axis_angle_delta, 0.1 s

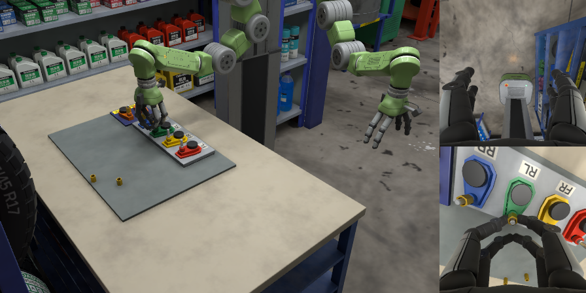R 126 -563 76, 0 0 -100, 85 52 0, 10, tips 18 -13 146, 18 13 146, -18 6 143, -18 -6 143. L 601 57 76, 0 0 -100, 0 -100 0, 126, tips 18 74 147, 18 -74 147, -18 -74 147, -18 74 147. Base. Camera 1335 -1005 826, -72 42 -55, 51 86 -1

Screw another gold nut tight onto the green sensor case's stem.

right position: -0.9 -0.3 -0.1; rotation: 0.00 0.00 -1.00 31.1; gripper: 0.0; thumb: 0.0 1.3 -0.6; index: 0.0 -1.9 -0.8; middle: 0.0 -1.1 -0.5; ring: 0.0 1.1 -0.5
left position: 0.0 0.0 0.0; rotation: -0.55 -0.83 0.07 0.1
base: 0.0 0.0 0.0
